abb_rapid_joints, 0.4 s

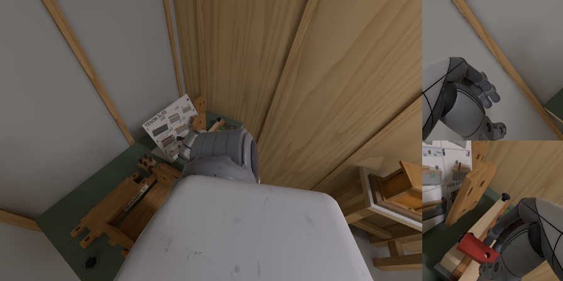R joints -22 14 28 119 -21 -88 73, 221 -660 950, 5 -18 -98, -18 -97 16, 23, tips 15 27 135, 26 67 135, 7 66 135, -12 47 60. L joints 44 48 -40 118 38 -55 35, 693 119 1202, 33 -23 -91, -75 52 -41, 32, tips 15 -27 134, 25 -75 135, 7 -74 135, -11 -75 131. Torso joints 890. Base. Head -81 46. Camera 67 -79 1590, 11 -69 -72, -99 -16 0
T_ROB_R: MoveAbsJ [-21.7,13.5,28.3,119.3,-20.7,-88.2,73.1], vmax, fine, tool0;
T_ROB_R: g_MoveTo 23.1;
T_ROB_R: Set_thumb [14.7,27.3,134.8];
T_ROB_R: Set_index [25.8,66.8,135.4];
T_ROB_R: Set_middle [6.9,66.3,135.3];
T_ROB_R: Set_ring [-11.6,46.9,60.3];
T_ROB_L: MoveAbsJ [44.3,48.0,-40.0,117.6,37.9,-55.1,34.8], vmax, fine, tool0;
T_ROB_L: g_MoveTo 31.7;
T_ROB_L: Set_thumb [14.6,-26.7,134.3];
T_ROB_L: Set_index [24.6,-74.8,135.1];
T_ROB_L: Set_middle [6.8,-74.3,135.0];
T_ROB_L: Set_ring [-11.4,-75.2,131.1];
Set_torso [890.2];
Set_base [0.0,0.0,0.0];
Set_head [-81.1,45.8];

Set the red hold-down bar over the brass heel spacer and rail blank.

T_ROB_R: MoveAbsJ [-20.6,19.0,39.6,110.1,-7.9,-93.1,69.5], vmax, fine, tool0;
T_ROB_R: g_MoveTo 8.1;
T_ROB_R: Set_thumb [14.7,44.3,130.8];
T_ROB_R: Set_index [24.8,60.4,133.4];
T_ROB_R: Set_middle [6.6,57.9,131.9];
T_ROB_R: Set_ring [-11.1,46.2,60.6];
T_ROB_L: MoveAbsJ [44.3,48.0,-40.0,117.6,37.9,-55.0,34.8], vmax, fine, tool0;
T_ROB_L: Set_thumb [14.9,-27.2,134.3];
Set_base [0.1,0.0,0.0];
Set_head [-81.0,45.9];
